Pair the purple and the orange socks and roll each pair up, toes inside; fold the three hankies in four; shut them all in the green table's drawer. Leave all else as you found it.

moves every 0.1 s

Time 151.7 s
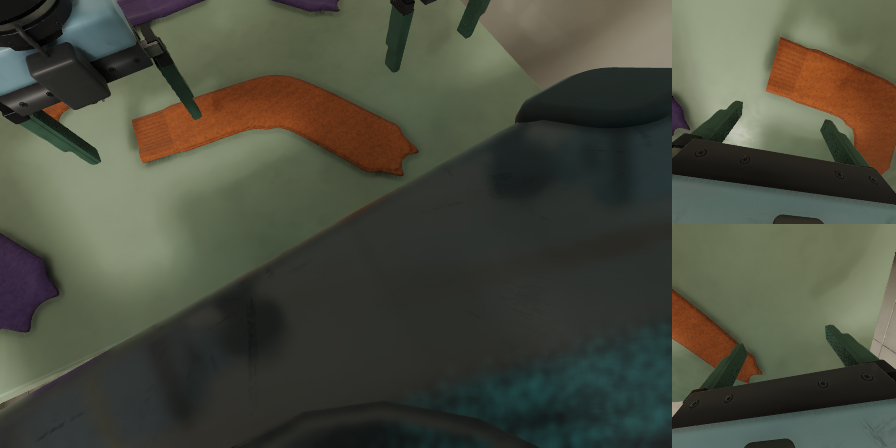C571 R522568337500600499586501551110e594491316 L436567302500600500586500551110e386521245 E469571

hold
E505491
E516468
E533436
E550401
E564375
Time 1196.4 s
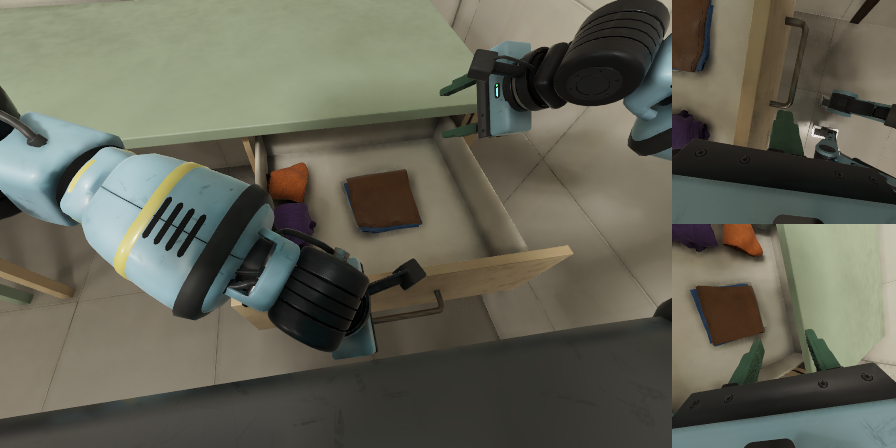C558 R540577355462573557489435575058e622542278 L503612280527595518513514402000e419535291 E492558

L498501509502500501500e500495500
L499500509502500501500
L499499509502500500500
L499500509502500500500
L498500509502500500500
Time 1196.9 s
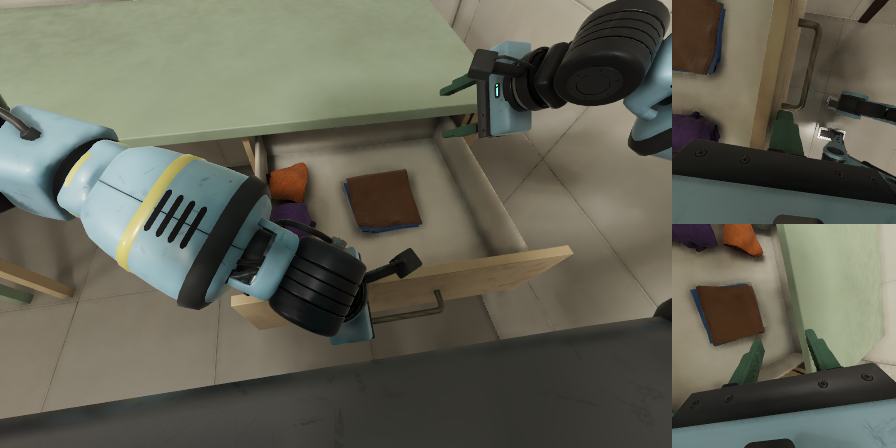C558 R540577355462573557489435575058e622542278 L502612284526594521513518403000e418534291 E492558

L499500509502500500500
L498500511503499500500
L497500516504499500500
R500501501 L497500519504499501500
L496500522505499501500
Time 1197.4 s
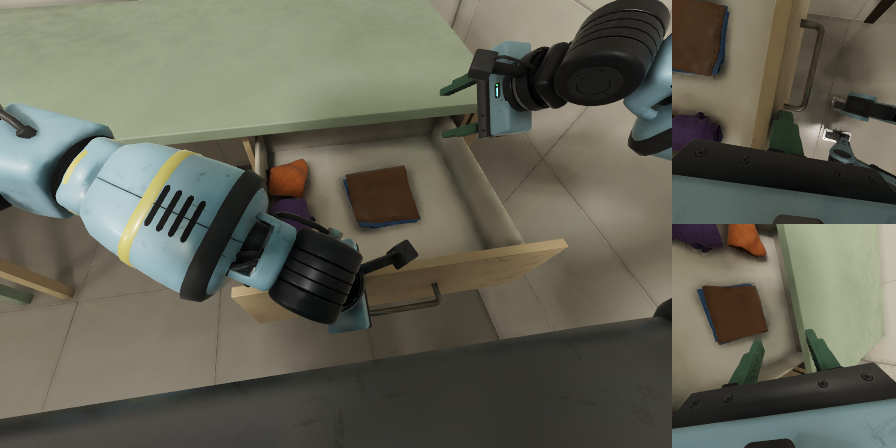C558 R540577355462573557489435575058e622542278 L502612289526593524513521403000e417534291 E492558

L496499524506499501500
L496499526507500501500
L495499529508500501500e500494499
L495499531508499501500
L495499532508499501500
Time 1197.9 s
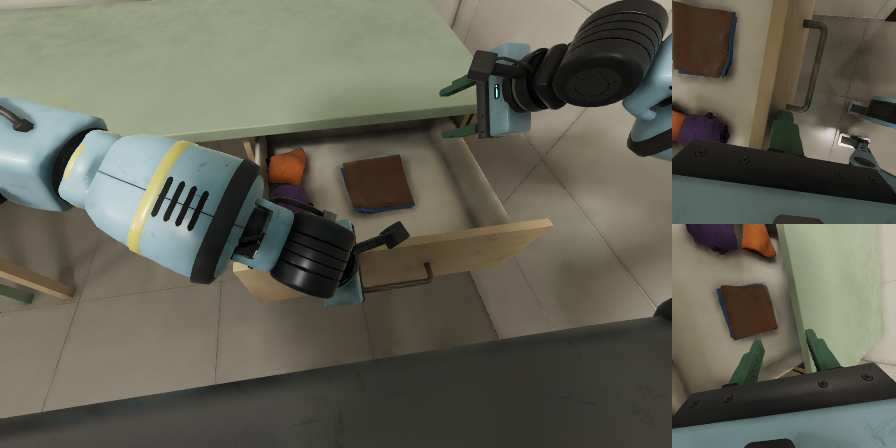C558 R540577355462573557489435575058e622542278 L500613301525591533513531406000e416533291 E492558

L495499532507499501500
L495498533507499501500
L495498534508499501500
L495498535509500501500e500497500
L495498537509500501500e500497500
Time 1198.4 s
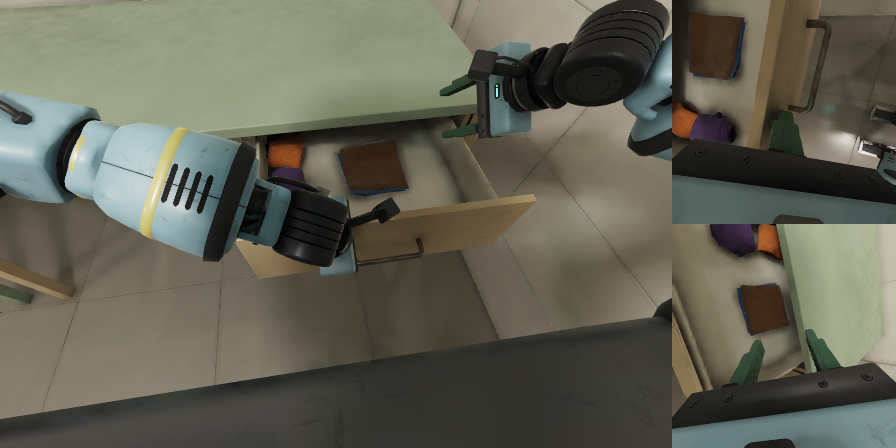C558 R540577355462573557489435575058e622542278 L498612314524588542512540409000e415532291 E492558

L495498538509500501500e500499500
L495497539509499501500
L495497539509499501500
L495497539509500500500
L495497539509500500500
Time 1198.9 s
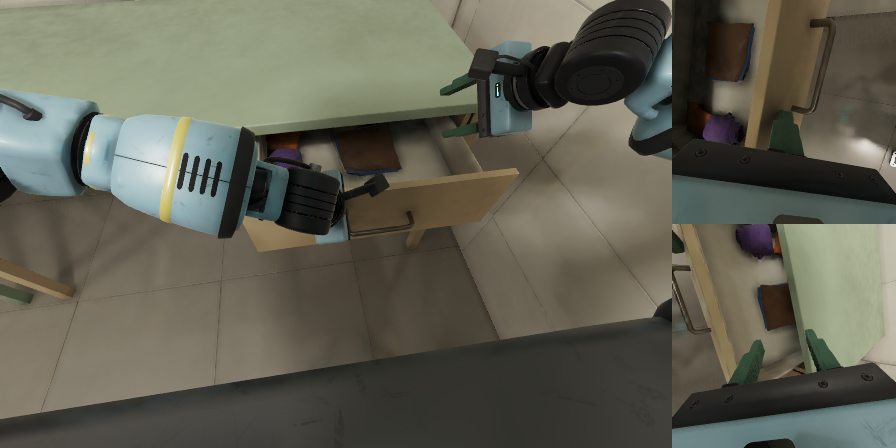C558 R540577355462573557489435575058e622542278 L495613331522583552512551415000e415533291 E492558

L496496537508500501500e505500501
L496496536509500501500e505499501
L496496534509500501500
L497496531509500500500
L497495528508500500500
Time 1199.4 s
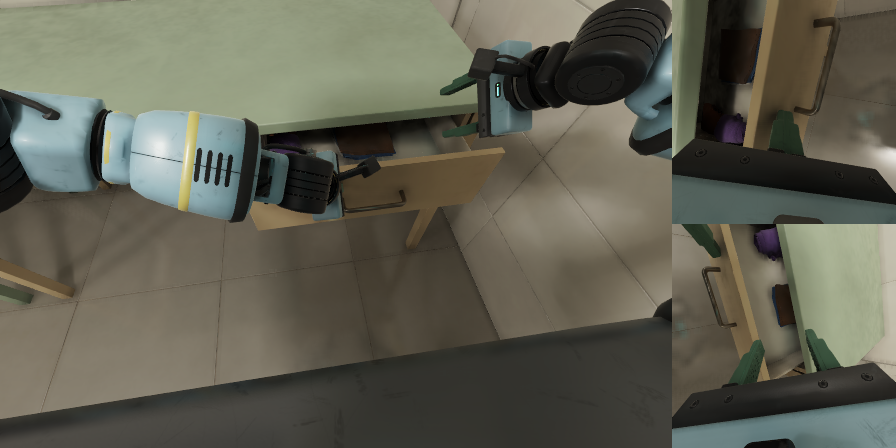C558 R540577355462573557489435575058e622542278 L493613345521577561511560421000e416535291 E492558

L498495527507500500500
L498495526506500501500
L498495525506500501500
L499495523507500500500
L499495523507500500500
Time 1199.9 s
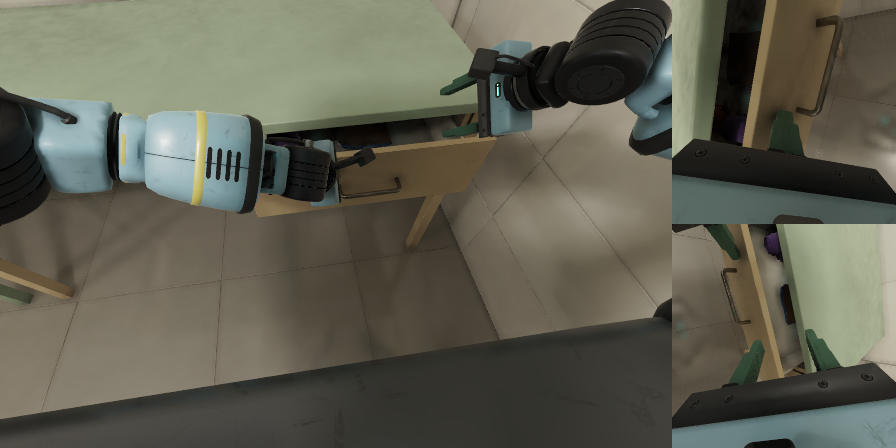C558 R540577355462573557489435575058e622542278 L491613354520573565510565425000e418537291 E492558

L499495522506500500500e506501501
L499494521506500500500
L499494519507500500500
L499494518507500500500
L499494518
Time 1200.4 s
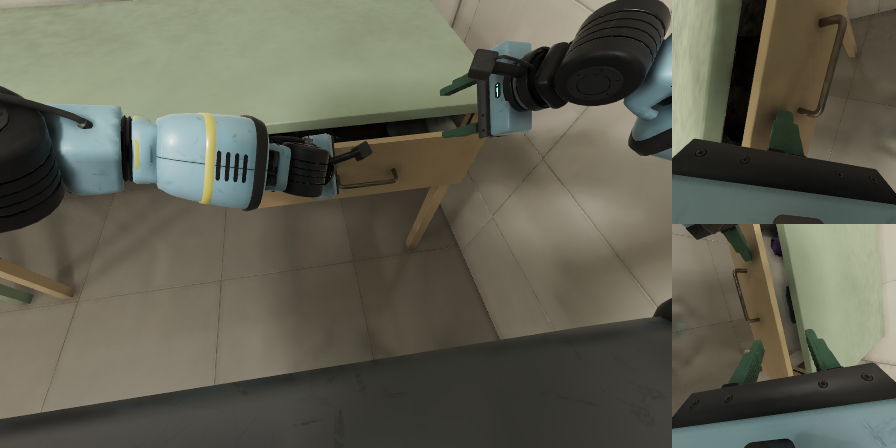C558 R540577355462573557489435575058e622542278 L490613362519568571510570430000e420539291 E492558

L499494517505501500500
L499494516
L499494515504500500500
L500494515504500500500
L500494513504500500500
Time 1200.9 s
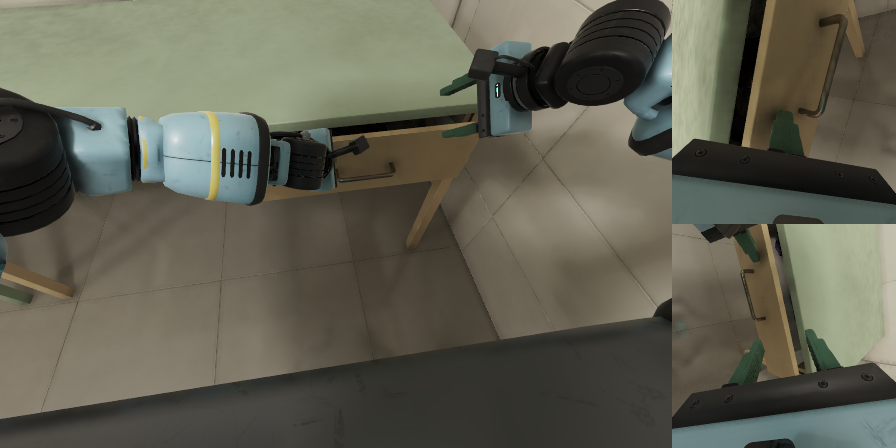C558 R540577355462573557489435575058e622542278 L489613367519566572510572431000e421541292 E492558

L500494510504500500500
hold
hold
hold
L500494509
L500493511
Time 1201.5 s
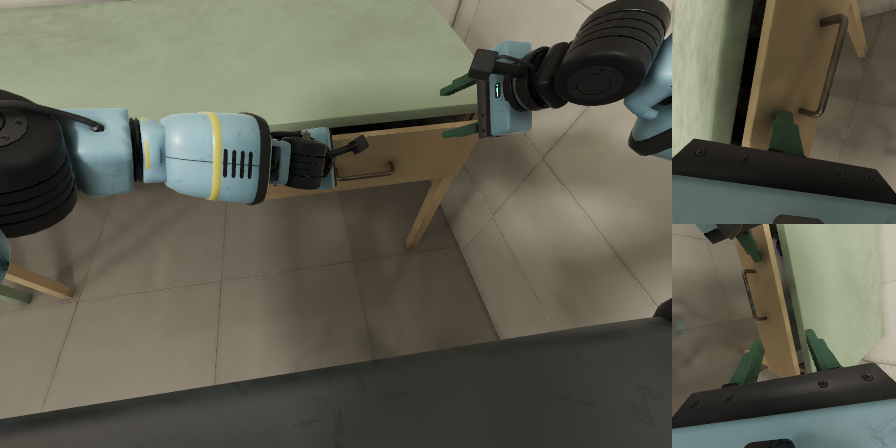C558 R540577355462573557489435575058e622542278 L489613368519566573510573432000e421541292 E492558

L500493512
L500493512
L500493511
L500493511
L500493511
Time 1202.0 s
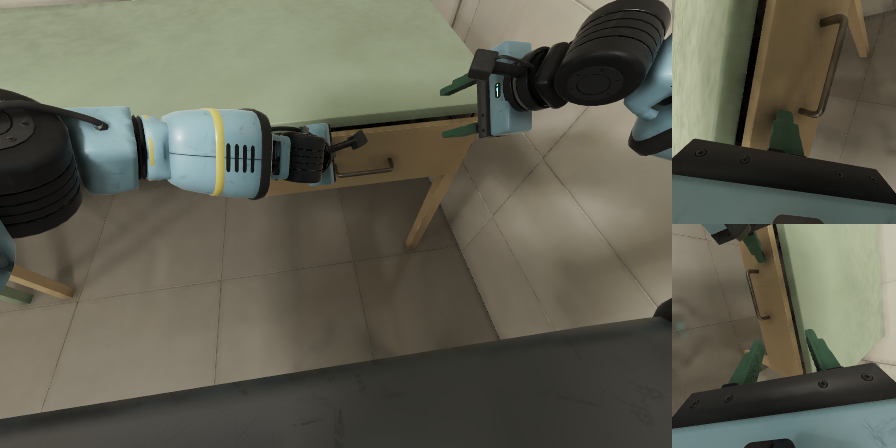C558 R540577355462573557489435575058e622542278 L489613370519566573510573432000e422541292 E492558

L500493512
L500493512
L500493512
L500493511
L500493511
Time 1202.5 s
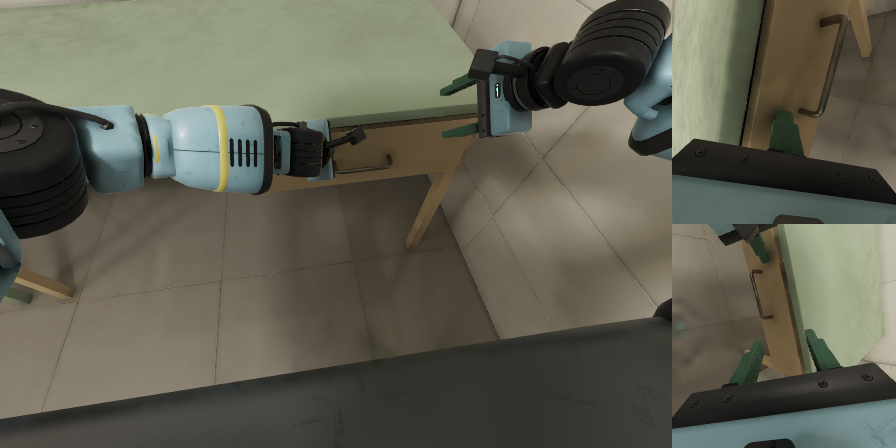C558 R540577355462573557489435575058e622542278 L488613373519566573510573432000e423542292 E492558

L500493511e505496501
L500493512e506496501
L500493512e504499500
L500493511
L500493511
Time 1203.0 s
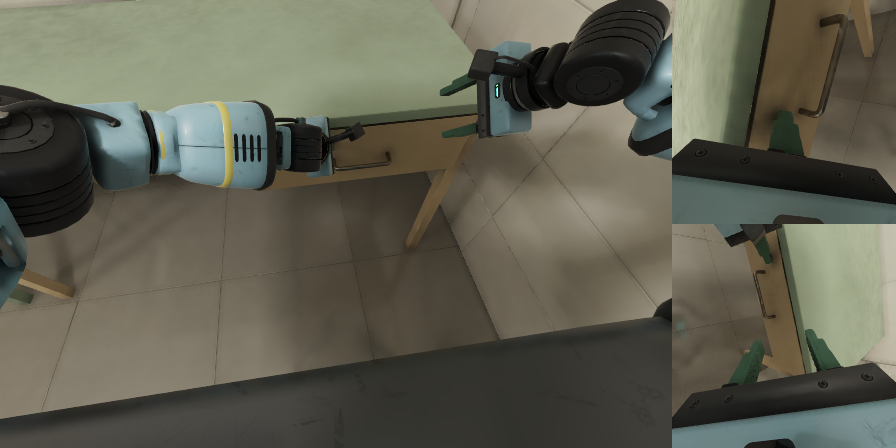C558 R540577355462573557489435575058e622542278 L488613376519566573510573432000e425542292 E492558

L500492511
L500492512
L500492512
L500492512
L500492511
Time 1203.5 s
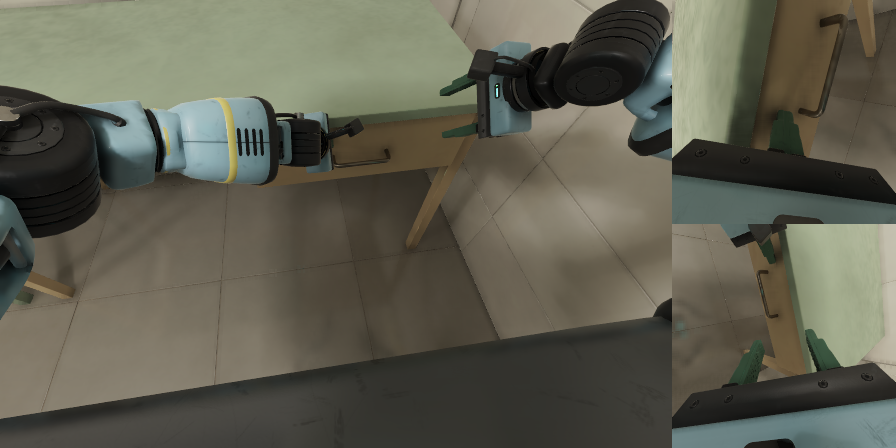C558 R540577355462573557489435575058e622542278 L487613379519566573510573432000e427542292 E492558

L500492512
L500492514
L500501501500500500500
hold
hold
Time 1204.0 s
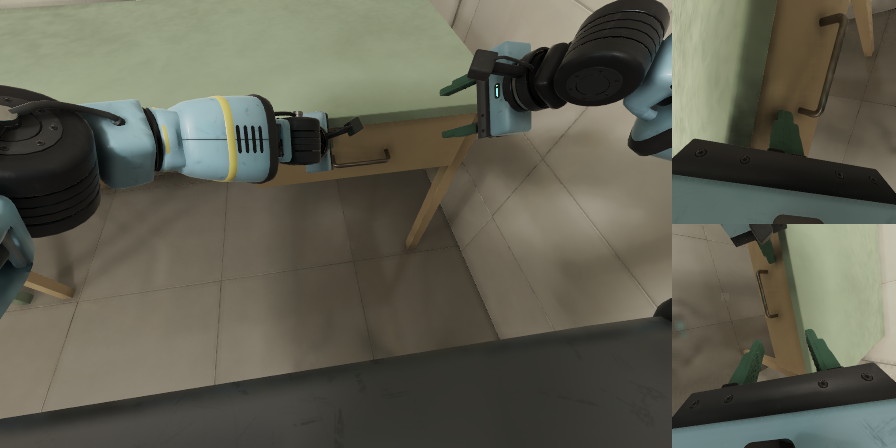C558 R540577355462573557489435575058e622542278 L487614378519567572510572431000e426542292 E492558

hold
hold
hold
R500500500500500500505 L502498494
R500500500500500500508 L502496486
